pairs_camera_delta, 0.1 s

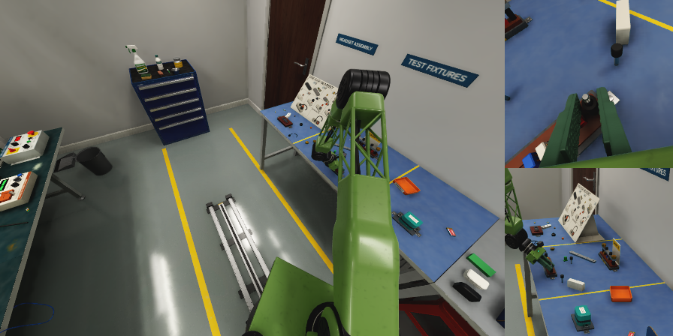R 584 5 1113, 79 43 44, -4 76 -65, 22. Base. Camera 892, 0 -65 -76

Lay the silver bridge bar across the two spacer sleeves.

position x=+0 y=-3 z=-4 grip=+9 | base forward=+0 left=+0 turn_left=+0.0
